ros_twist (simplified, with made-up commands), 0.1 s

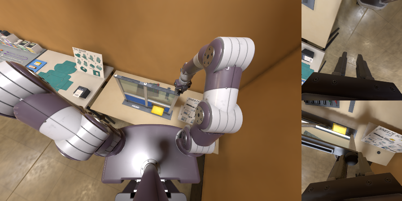R 404 -205 1215, 0 1 -100, 17 -99 -1, 35. L 172 383 1183, 3 22 -98, -100 -1 -4, 28. Base. Head 0 62. Camera 6 1 1832, 47 0 -88, 0 -100 0

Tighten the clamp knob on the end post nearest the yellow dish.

right_twist: {linear: {x: 0.001, y: 0.006, z: -0.001}, angular: {x: -0.03, y: 0.03, z: -0.01}}
right_gripper: {position: 0.029}
left_twist: {linear: {x: 0.000, y: 0.000, z: 0.000}, angular: {x: 0.00, y: 0.00, z: 0.00}}
left_gripper: {position: 0.028}
cmd_vel: {linear: {x: 0.000, y: 0.000}, angular: {z: 0.00}}
head: {pan: 0.00, tilt: 0.00}
